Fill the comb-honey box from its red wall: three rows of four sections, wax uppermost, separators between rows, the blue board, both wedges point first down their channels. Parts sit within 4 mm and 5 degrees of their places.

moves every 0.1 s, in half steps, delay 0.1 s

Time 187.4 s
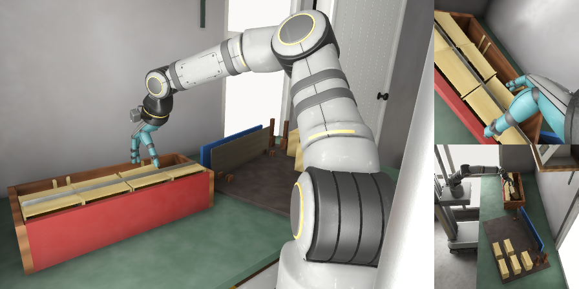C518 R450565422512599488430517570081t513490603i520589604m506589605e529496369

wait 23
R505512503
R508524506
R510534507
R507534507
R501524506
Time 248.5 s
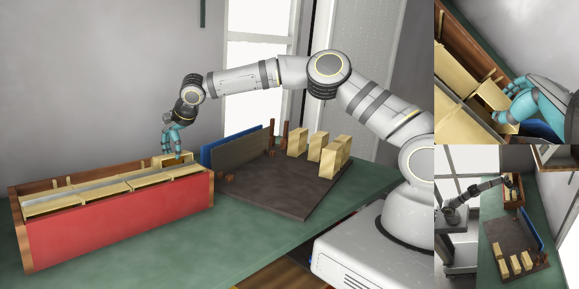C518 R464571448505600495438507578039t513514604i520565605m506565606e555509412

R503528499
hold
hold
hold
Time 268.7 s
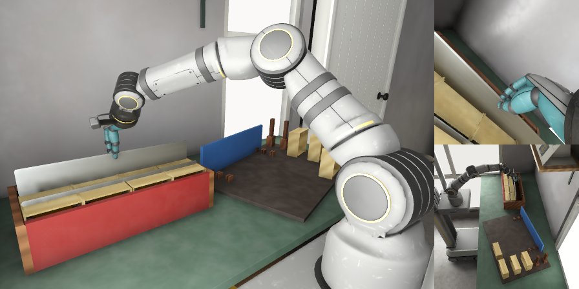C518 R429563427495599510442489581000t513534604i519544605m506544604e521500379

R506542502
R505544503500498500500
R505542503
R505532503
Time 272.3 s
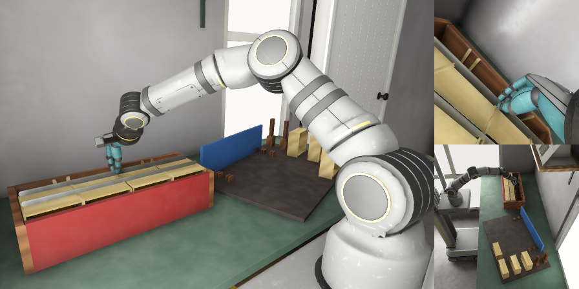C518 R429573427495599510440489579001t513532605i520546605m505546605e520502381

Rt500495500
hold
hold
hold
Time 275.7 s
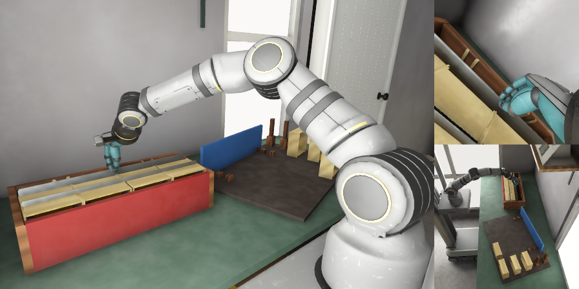C518 R427574429494600508439490579000t513537602i520547604m505548603e519505382

Rt499489503i500503501
Rt500495501
Rt501500500
Rt500502500i500499500m500499500
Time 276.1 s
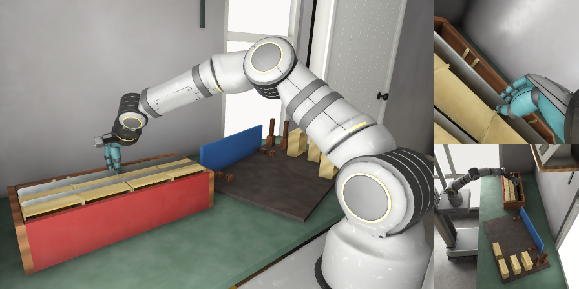C518 R428574429494599508439490578011t512527605i520550605m505550605e519505382

Rt500506500i500495500m500495500
Ri500494500
Rt500506500i500494500m500494500
Rt500505500i500495500m500495500
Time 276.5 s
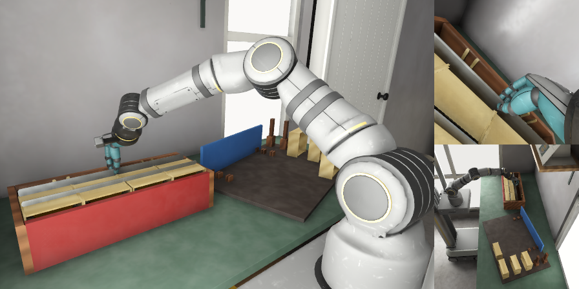C518 R428574429494599508439490578002t513532605i520546606m505546606e519505382

Rt500504499i500497499m500498499
Rt501509496i499495497m500497497
Rt502515493i498494496m499494495
hold
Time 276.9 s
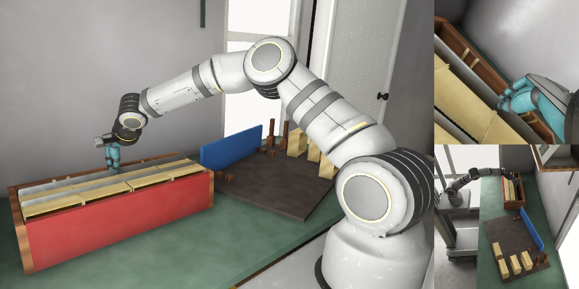C518 R428574429494599508439490579000t513534605i520544605m505545605e519505382

R502496501i498492497
R503492499m500493497
R504490498
R505486496499502502500
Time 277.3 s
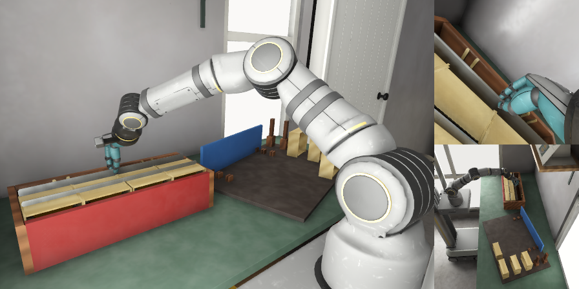C518 R428574429494599508439490579000t513534604i521544605m505544605e519505382

R506484494
R508484491
R508484491
R508484491
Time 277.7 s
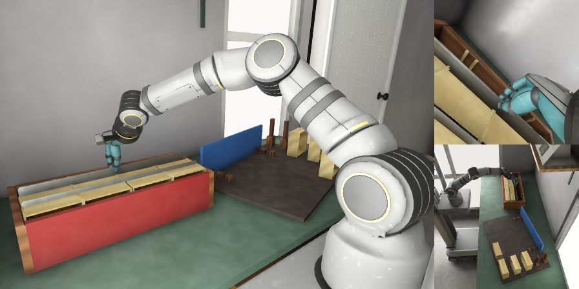C518 R428572428493599508440490579000t513534604i521543605m505544605e520503381

R507486493
hold
hold
hold
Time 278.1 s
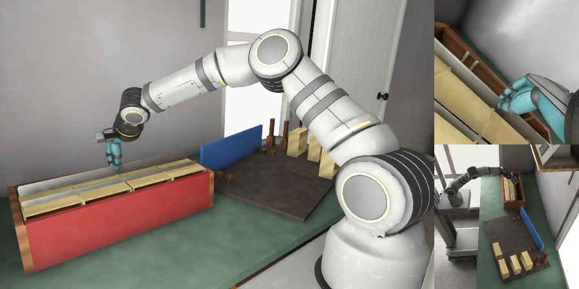C518 R429571427493599508440490579000t513534604i521543605m505544605e521502381

hold
R500496500500502500500
R500494500502504501500
R499492502
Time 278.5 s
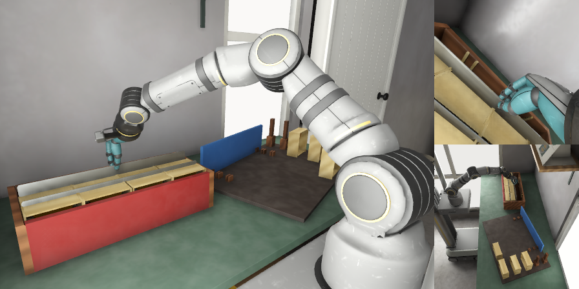C518 R429571427493599508440490579000t513534604i521543605m505544605e521502380

R502494501503504502500
R502500501
R502506501
R502510501
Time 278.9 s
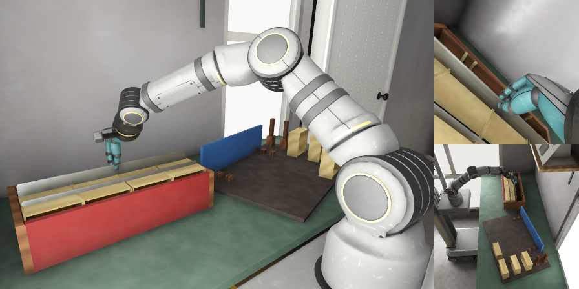C518 R429570427493599509442488580000t513534604i521543605m505544605e520501380

R502512501
R502512501
R502508501
R502504501
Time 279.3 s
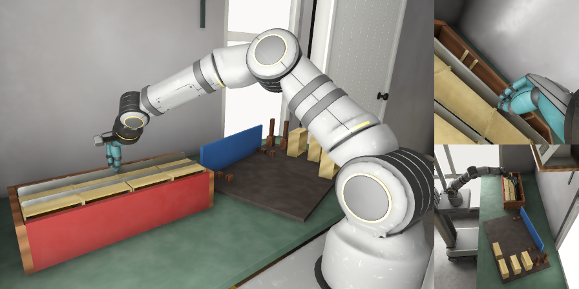C518 R429573427493599510442488580000t513534604i521543605m505544605e520502380

hold
hold
hold
R503494499500502500500
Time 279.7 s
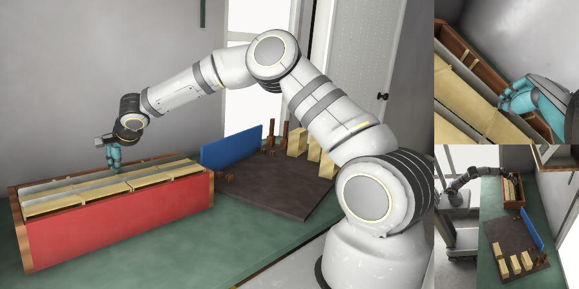C518 R429573427493599509442488580000t513534604i521543605m505544605e520502380

R504490498
R502486497500504500500e504498501
R502486497
R501494498
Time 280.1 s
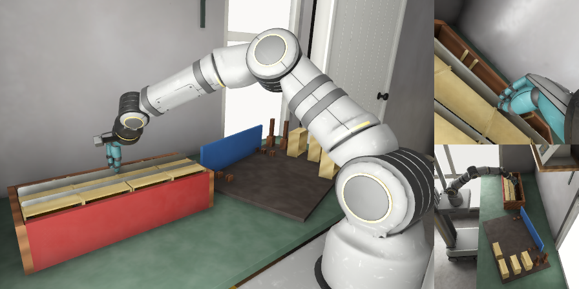C518 R429572427493599510443488581000t513534604i521543605m505544605e520502380

R503500499
R503506499
R503508499
hold
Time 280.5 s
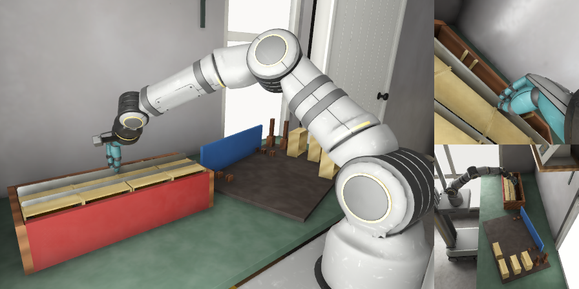C518 R429572427493599510443488581000t513534604i521543605m505544605e520502380

R502502501
hold
hold
R502498501t502511496i498494498m500496498
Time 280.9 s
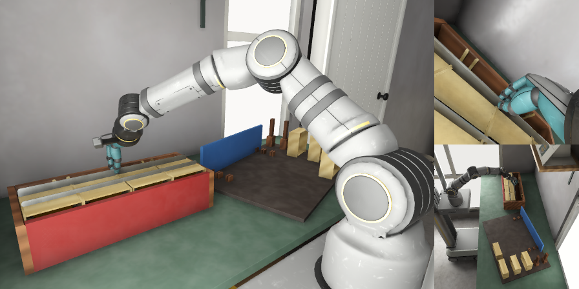C518 R429573427493599510443488581000t513534604i521543605m505544605e520502380

Rt501504499i499498499m500498499
Rt500499500i500501500m500501500
Rt500499500i500501500m500501500
Rt500498500i500502500m500502500
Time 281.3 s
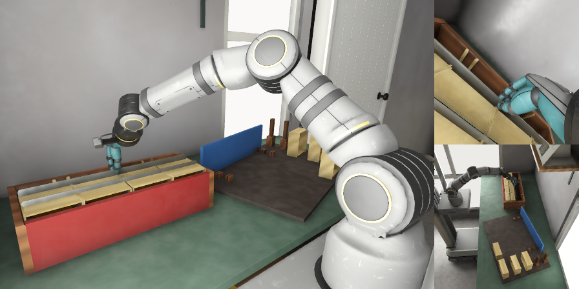C518 R429573427493599510443488581000t513533604i521545605m506545605e520502380

Rt500498500i500502500m500502500
Rt500494500i500506500m500506500
Rt500493500i500506500
Rt500492500
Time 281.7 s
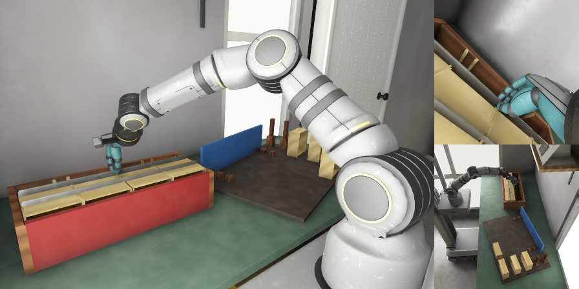C518 R429573427493599510443488581006t513531604i521548605m506549605e520502380

hold
R503500499498500499500i499501500
R504500498492498494500t500497501
R505500496485496490500
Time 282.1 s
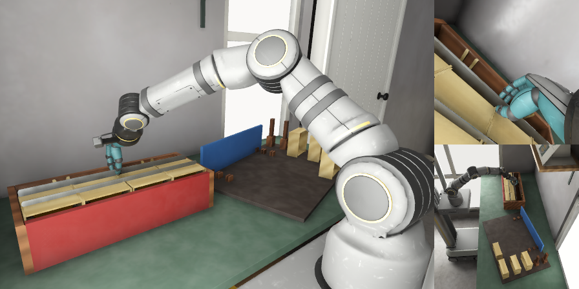C518 R429573427493599509443488581014t513525604i520552605m506552605e520502380

R505500496478496485500
R505500496478496485500
R505500496483496489500
Rt500501500
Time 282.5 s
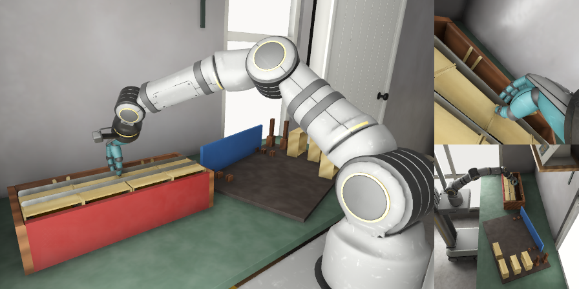C518 R430573426500600500441500581016t513524605i520552605m506552605e520505382

Rt500503500
hold
hold
hold
R500498500t500498500i500503500m500503500
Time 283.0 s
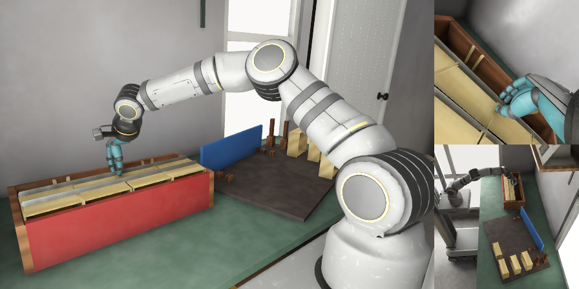C518 R431573425502600497440504580013t513526605i520552605m506552605e520506383

Rt500492500i500508500m500508500
hold
hold
hold
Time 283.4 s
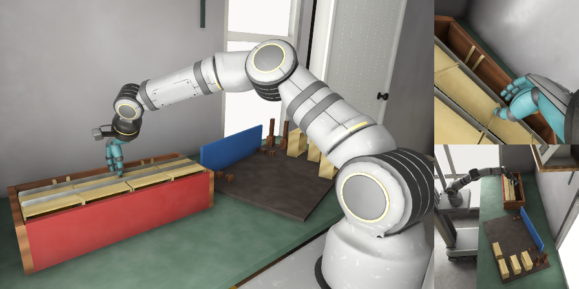C518 R430573425502600497440504580027t513520605i520559605m506559605e520506383

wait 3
R502494501t500495500i500505500m500505500
R502488501t500489500i500511500m500511500
R505474503t500488500i500512500m500512500
R512464508
